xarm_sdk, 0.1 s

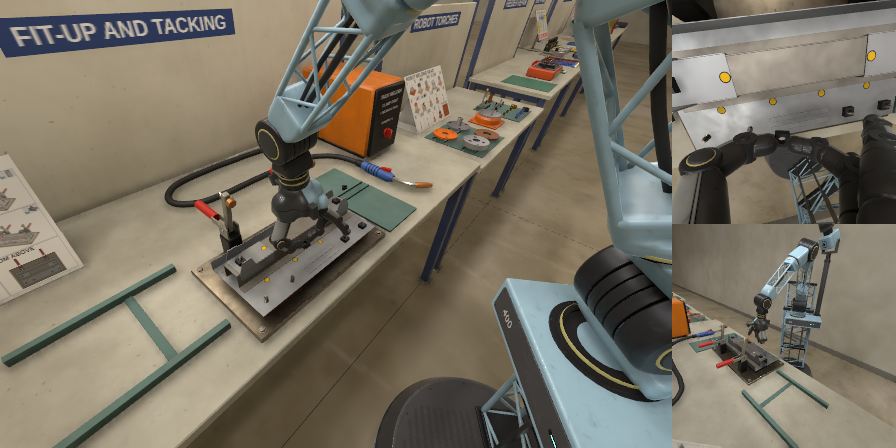R 571 -241 928, -9 -9 -99, -72 -69 13, 11, tips 0 -20 158, 30 108 170, 0 14 160, -30 99 175. Base. Camera 472 284 1433, 4 -77 -64, -99 -10 5
arm.set_servo_cartesian([570.5, -240.7, 927.9, 172.6, 0.2, -46.2])
arm.set_gripper_position(63)
arm.move_thumb(0.0, -20.4, 158.3)
arm.move_index(30.3, 108.2, 170.2)
arm.move_middle(0.0, 14.2, 160.0)
arm.move_ring(-30.3, 99.3, 174.9)
base.move(0.0, 0.0, 0.0)

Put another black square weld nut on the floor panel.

arm.set_servo_cartesian([586.3, -203.7, 898.1, 172.9, 0.3, -38.7])
arm.set_gripper_position(0)
arm.move_thumb(0.0, -15.5, 156.0)
arm.move_index(30.3, 108.8, 169.9)
arm.move_middle(0.0, 6.4, 156.1)
arm.move_ring(-30.3, 99.1, 175.0)
